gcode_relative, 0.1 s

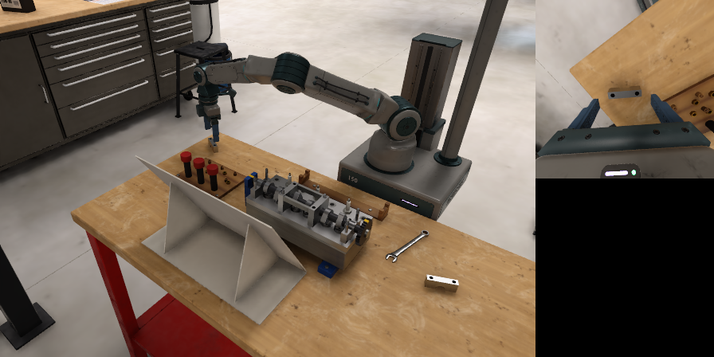R 322 -583 69, 0 0 -100, 44 90 0, 92. Base. Camera 1190 402 783, -63 -52 -58, -64 77 0

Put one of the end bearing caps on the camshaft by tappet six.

G91 G1 X0.0 Y-0.1 Z-4.6
